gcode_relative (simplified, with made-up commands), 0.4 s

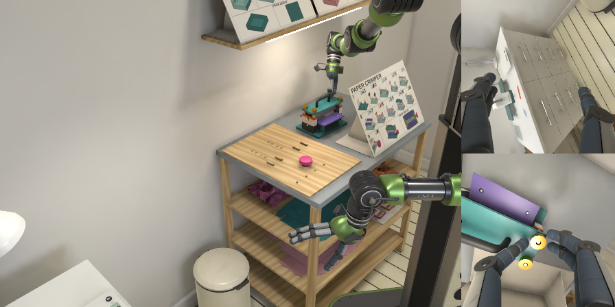R 64 -794 137, -1 -4 -100, -43 -90 4, 28, tips 0 -23 145, 12 22 147, -12 22 147. L 416 190 139, 76 -7 -64, -64 6 -76, 126, tips 0 75 145, 12 -74 147, -12 -74 147. Base. Camera 677 1037 996, -6 -85 -52, -99 10 -6

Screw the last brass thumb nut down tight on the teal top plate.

T1 G91 G1 X0.4 Y0.3 Z-0.3 A0.2 B-0.2 C0.2 S28.3
